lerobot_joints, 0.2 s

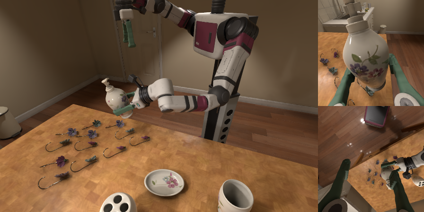R joints 110 3 11 -156 114 -155, 528 33 365, 0 0 -100, 1 100 0, 100. L joints 30 26 73 -115 51 -32, 624 173 149, 73 -53 -43, -50 -85 19, 81. Torso joints 844. Camera 662 744 500, -29 -78 -56, -93 37 -4
{"right_j1.pos": 109.9, "right_j2.pos": 3.2, "right_j3.pos": 11.3, "right_j4.pos": -156.4, "right_j5.pos": 114.5, "right_j6.pos": -155.3, "right_grip.pos": 100, "left_j1.pos": 29.9, "left_j2.pos": 25.7, "left_j3.pos": 73.5, "left_j4.pos": -114.6, "left_j5.pos": 51.4, "left_j6.pos": -31.7, "left_grip.pos": 81, "t1.pos": 844.0}

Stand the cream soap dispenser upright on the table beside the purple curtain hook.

{"right_j1.pos": 105.1, "right_j2.pos": 3.9, "right_j3.pos": 17.8, "right_j4.pos": -156.8, "right_j5.pos": 115.0, "right_j6.pos": -149.7, "right_grip.pos": 100, "left_j1.pos": 30.2, "left_j2.pos": 15.6, "left_j3.pos": 68.1, "left_j4.pos": -114.9, "left_j5.pos": 37.7, "left_j6.pos": -44.2, "left_grip.pos": 72, "t1.pos": 844.1}
